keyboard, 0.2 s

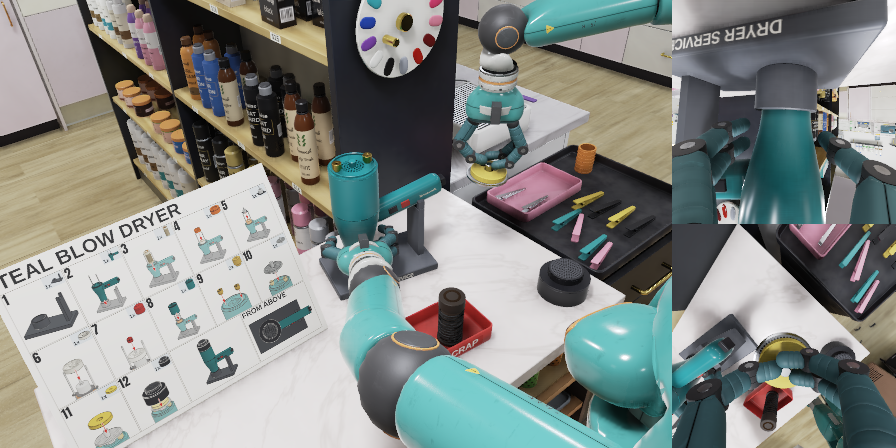R 222 537 854, -1 100 1, 98 1 -18, 0, tips 0 -11 130, 12 1 128, -12 12 132. L -10 651 814, -9 34 94, -100 -1 -9, 74, tips 0 46 145, 12 -45 147, -12 -45 147. Base. Camera 735, -5 60 80, 100 8 0

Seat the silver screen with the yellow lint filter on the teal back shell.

R> a29 r36 s4 q20 x1
